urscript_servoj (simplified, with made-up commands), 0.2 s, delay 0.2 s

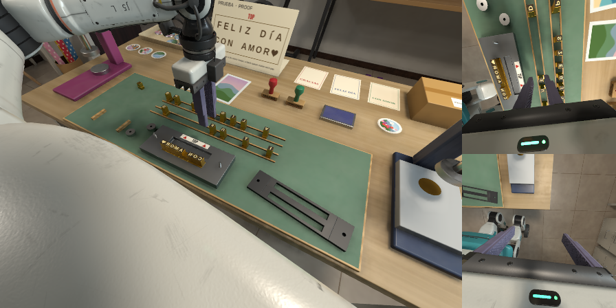R joints 169 70 -124 118 -49 115 -131, 270 -336 1039, 0 0 -100, 0 -100 0, 128. L joints 102 66 -95 113 -83 94 -37, 409 316 833, -1 0 -100, 99 12 -1, 30. Torso joints 218. Base. Head 35 53. Camera 131 42 1178, 49 35 -80, 58 -82 0
right: servoj([2.9491, 1.2242, -2.1725, 2.0521, -0.8505, 2.0088, -2.2863])
right: rq_move(0)
left: servoj([1.7768, 1.1580, -1.6533, 1.9641, -1.4503, 1.6457, -0.6405])
left: rq_move(195)
set_torso([0.218])
set_base([0.000, 0.000, 0.0000])
set_head([0.6126, 0.9245])

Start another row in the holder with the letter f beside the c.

left: servoj([1.7631, 1.1484, -1.6571, 1.9581, -1.4650, 1.6258, -0.6389])
set_base([0.000, 0.000, 0.0001])
